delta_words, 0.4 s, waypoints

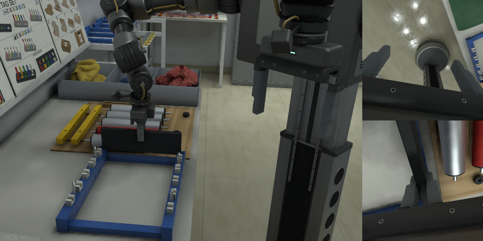R -113 586 1236, 1 99 12, 9 -12 99, 14. L 178 240 590, 0 100 0, -68 0 73, 110. Base. Camera 691, 1 39 92, 100 -3 0

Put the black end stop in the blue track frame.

R down 10 away 8 tipnear 7 close 14 L up 1 away 1 tipaway 0 B500500500
